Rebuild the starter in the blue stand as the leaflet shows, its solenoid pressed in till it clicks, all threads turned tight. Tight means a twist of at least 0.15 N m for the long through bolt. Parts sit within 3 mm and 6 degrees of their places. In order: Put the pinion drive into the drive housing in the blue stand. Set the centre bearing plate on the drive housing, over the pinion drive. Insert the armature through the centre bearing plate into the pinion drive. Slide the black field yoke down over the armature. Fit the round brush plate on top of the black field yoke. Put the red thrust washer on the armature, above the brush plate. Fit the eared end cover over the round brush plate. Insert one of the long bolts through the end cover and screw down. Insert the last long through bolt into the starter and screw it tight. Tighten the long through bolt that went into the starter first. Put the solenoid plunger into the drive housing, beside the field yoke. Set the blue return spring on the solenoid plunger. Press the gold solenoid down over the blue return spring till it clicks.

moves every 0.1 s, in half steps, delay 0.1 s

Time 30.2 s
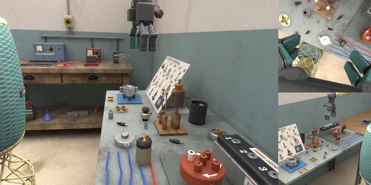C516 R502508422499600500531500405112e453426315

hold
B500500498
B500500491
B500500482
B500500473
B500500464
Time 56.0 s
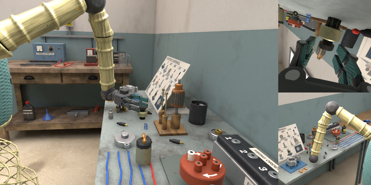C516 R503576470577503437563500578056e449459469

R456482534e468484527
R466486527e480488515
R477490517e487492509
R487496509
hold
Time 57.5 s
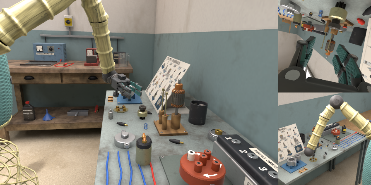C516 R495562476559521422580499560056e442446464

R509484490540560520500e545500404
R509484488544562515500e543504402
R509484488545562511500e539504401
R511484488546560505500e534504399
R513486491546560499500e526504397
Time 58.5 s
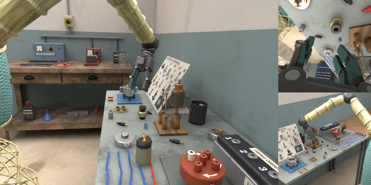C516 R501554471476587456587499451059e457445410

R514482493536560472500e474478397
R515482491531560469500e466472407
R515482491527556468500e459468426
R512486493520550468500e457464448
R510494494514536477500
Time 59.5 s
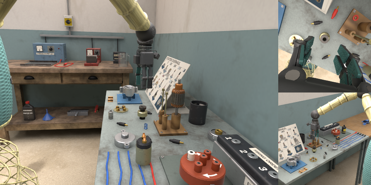C516 R506549468499600500535500406062e445434381

R500486502
R500478502
R500500502
R498534500
R500564500e521520514
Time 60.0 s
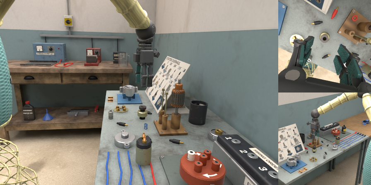C516 R506549468499600500536500407062e444434381

R500578500e527526517
R500574500e527526517
R500564502e523522516
R498548501e517518513
R498532500e510512509
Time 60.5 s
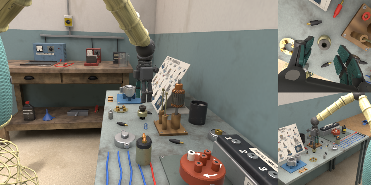C516 R506568468499600500536500407062e451440385

R500514500e505504503
Re502500500
hold
hold
R498514501
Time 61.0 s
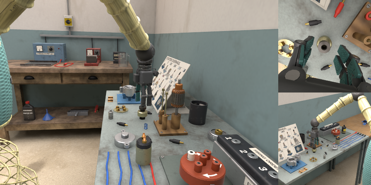C516 R506571468499600500536500407062e453441386

R496526501499500498500
R498528501
R498518501
R500508502
hold
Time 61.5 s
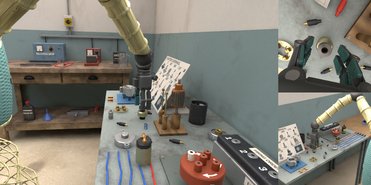C516 R506576468500600499536499407062e454442389

hold
R498498500500500500460
R498498500500500500460
R500500500500500500460
R500500502500500500460
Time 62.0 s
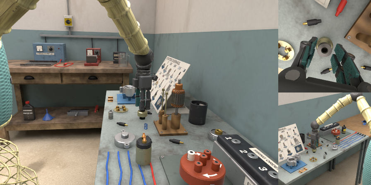C516 R506576468500600499536499407035e454442389

R500500502500500500490
R500500502500500500490
R500500500500500500490
Re502506492
hold
hold
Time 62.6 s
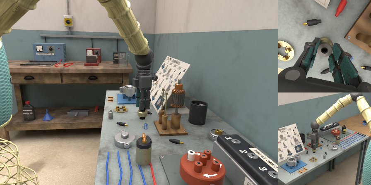C516 R506576468500600499536499407034e454443389

R500500502
hold
hold
hold
R500476500
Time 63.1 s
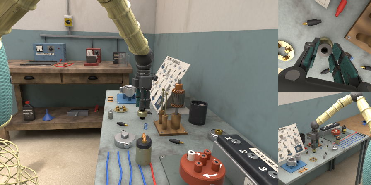C516 R506576468500600499536499407034e454443389

R499450504
R495422513
R489408526e473468493
R487412544e478472507
R482428562
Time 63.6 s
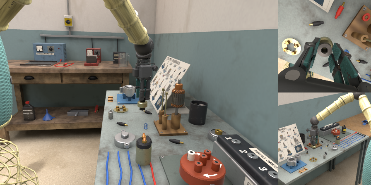C516 R505562470500600499536499407034e449437387

R478448579
R474462595e496484567
R470474602e500492574
R472484604e500496581
R470486604e498498582
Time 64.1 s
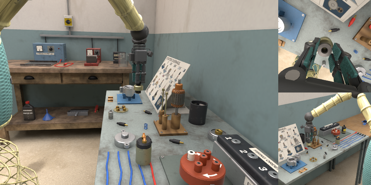C516 R499549492500600499536499407034e447432402

R469486606e496500583
R469486606e494502583
R470488604e494504583
R472486604e492506582
R472486604e490510580
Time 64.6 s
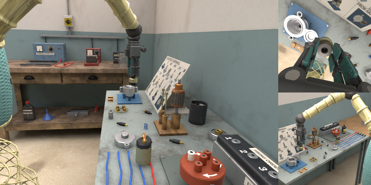C516 R492546521500600499535499407034e445432425

R472488596e489512576
R475494584e491514568
R482506564
R490520541
R495530521
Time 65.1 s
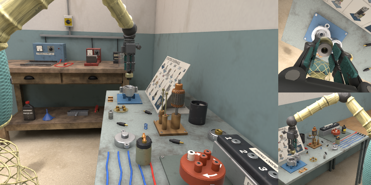C516 R485546546500600499536499407034e443437446

R498530510
R498518501
hold
hold
hold
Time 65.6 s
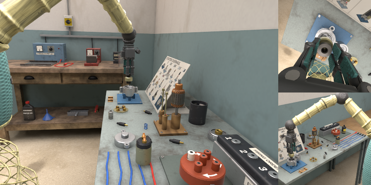C516 R484551548500600499536499407034e444439448

hold
R502518499
R503538497
R500544498
R498538500e513518507
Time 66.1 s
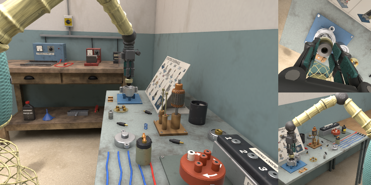C516 R485555548500600499536499407034e445440449

R498534500
R500534500
R500534500
R498532500
R498522500
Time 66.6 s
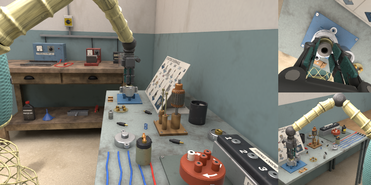C516 R485566548500600499536499407034e447445452

R500514500
R500506500
hold
hold
R498500500500500500517
hold
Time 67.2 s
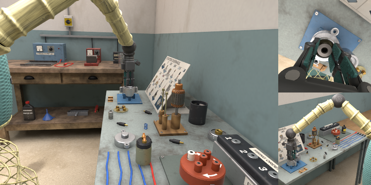C516 R485570548500600499536499407034e448446453

hold
R500500500
hold
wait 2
R500476500
R500452498e495482480
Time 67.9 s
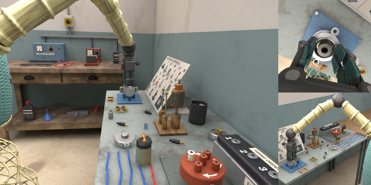C516 R485570547500600499536499407051e448446453

R507434489
R516430477
R529440466
R539454452
R553470435e516494438
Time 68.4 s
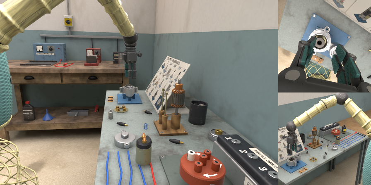C516 R488555543500600500536499407051e446440445

R563482423e521500431
R567488416e521504431
R566488418e519504435
R564488419e518506438
R566488418e515506440
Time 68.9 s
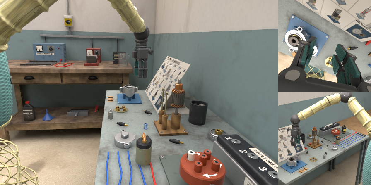C516 R505549523500600500536500407051e451440428

R566488418e515508440
R566488418e515510442
R566488418e514512446
R566488418e511514447
R566488418e511516449
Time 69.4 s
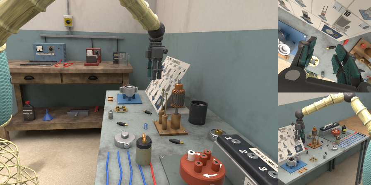C516 R523546500500600500536500407051e455442411

R566488420
R566488418
R566488418
R566488418e513524458
R566490420
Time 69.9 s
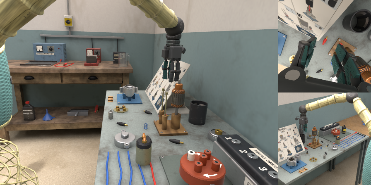C516 R541543477500600500536500407051e458447398

R566490418
R566488420
R564486419e513528472
R564486417e515532473
R567490416500500500500
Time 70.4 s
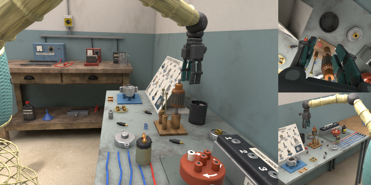C516 R559540455500600500536500407051e462454390

R566492418
R560504426
R554516431
R548536442
R536554455e521546497
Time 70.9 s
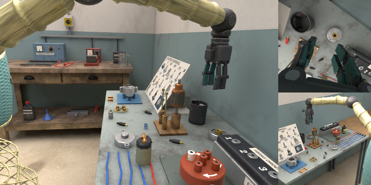C516 R576540433499600500536501407051e467464387

R523570473e518544494
R512578484e516538496
R506582493e513534497
R500584498e513534497
R498584500e515534500
